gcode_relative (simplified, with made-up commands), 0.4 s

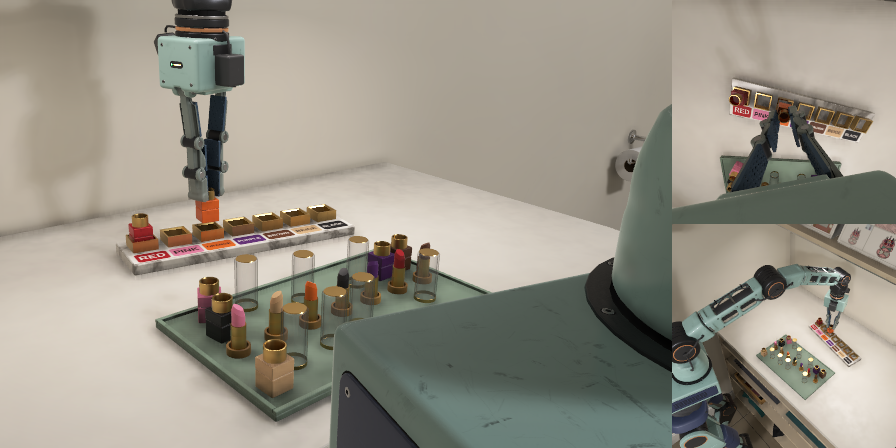R 706 45 89, 0 0 -100, 58 -82 0, 19. Camera -92 263 328, 84 -43 -34, -44 -90 4

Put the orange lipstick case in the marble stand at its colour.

G91 G1 X0.1 Y0.0 Z-14.6 A0.0 B0.0 C-0.5 S16.8
